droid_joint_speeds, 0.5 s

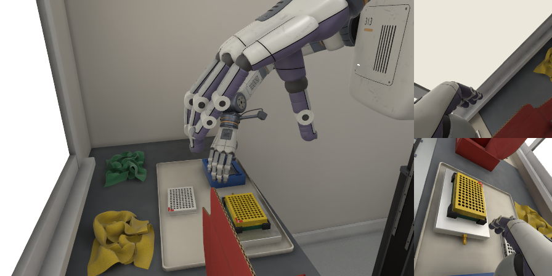R joints 58 56 -93 106 81 -33 -28, 440 -161 72, 1 0 -100, 31 95 0, 96, tips 15 -29 113, 21 122 113, 4 123 114, -13 124 111, -29 119 90. L joints 36 70 -4 121 70 -96 31, 470 381 421, 0 0 -100, -100 0 0, 96, tips 15 12 123, 21 -106 124, 4 -106 125, -12 -107 122, -28 -104 102. Torso joints 807. Base. Camera 524 668 535, -2 -92 -39, -100 2 -1

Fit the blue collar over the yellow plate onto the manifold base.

[-0.61, 0.21, 0.54, 0.29, -1.61, -0.30, 2.23, 0.00, 0.000, 0.000, 0.000, 0.000, 0.000, 0.000, 0.000, 0.000, 0.000, 0.000, 0.000, 0.000, 0.000, 0.000, 0.000, 0.00, 0.00, 0.00, 0.00, 0.00, 0.00, 0.00, 0.00, 0.000, 0.000, 0.000, 0.000, 0.000, 0.000, 0.000, 0.000, 0.000, 0.000, 0.000, 0.000, 0.000, 0.000, 0.000, 0.000, 0.000, 0.000, 0.000]
